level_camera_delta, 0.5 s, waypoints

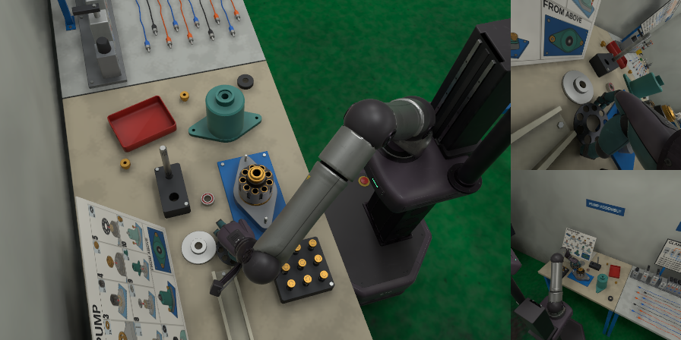R -2 1156 423, 13 98 14, -62 -3 79, 82, tips 15 0 124, 24 97 125, 6 97 125, -10 42 57, -22 41 52. Base. Camera 2022, 4 87 49, 100 -4 0

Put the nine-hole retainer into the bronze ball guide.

R499471502500498500485t501520500i500491501m500491500r500502499l501499500 B500500500
